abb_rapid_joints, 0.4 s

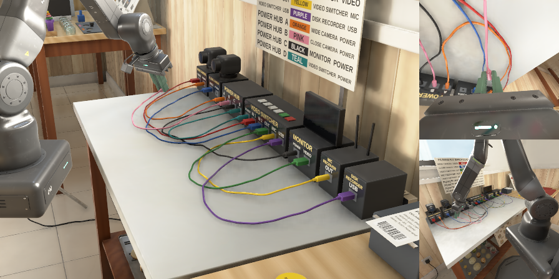R joints -60 38 102 -8 13 12, 382 422 76, 25 38 -89, -82 57 1, 11. Torso joints 430. Camera 549 -1052 534, -1 92 -40, 100 1 0
MoveAbsJ [-60.3,38.1,102.1,-7.7,13.0,12.0], vmax, fine, tool0;
g_MoveTo 10.7;
Set_torso [429.7];

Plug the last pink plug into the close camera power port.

MoveAbsJ [-56.7,43.2,95.4,-28.8,17.6,44.7], vmax, fine, tool0;
g_MoveTo 0.0;
